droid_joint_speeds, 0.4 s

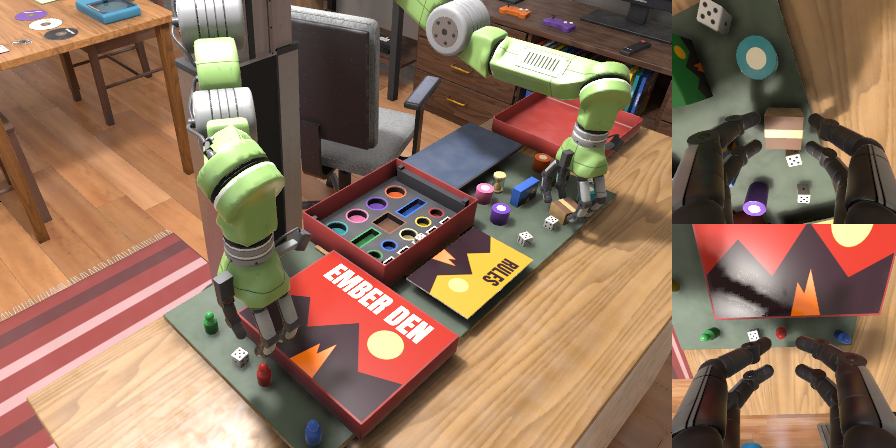R joints 31 31 5 75 122 147 91, 524 -438 929, 0 0 -100, 100 -1 0, 26, tips 18 -21 146, 18 21 147, -18 21 147, -18 -21 147. L joints 3 35 17 39 143 111 -61, 636 246 845, -1 0 -100, 93 -37 -1, 53, tips 18 34 146, 18 -34 147, -18 -34 147, -18 35 147. Torso joints 760. Base. Camera 969 -731 1546, -55 54 -63, 70 71 0

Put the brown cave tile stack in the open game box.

[0.00, 0.00, 0.00, 0.00, 0.00, 0.00, 0.00, 0.79, 0.000, 0.000, 0.000, 0.000, 0.000, 0.000, 0.000, 0.000, 0.000, 0.000, 0.000, 0.000, 0.01, 0.00, 0.00, 0.00, 0.00, 0.00, -0.01, 0.66, 0.000, -0.012, 0.000, 0.000, 0.013, 0.000, 0.000, 0.013, 0.000, 0.000, -0.012, -0.001, 0.000, 0.000, 0.000, 0.000]
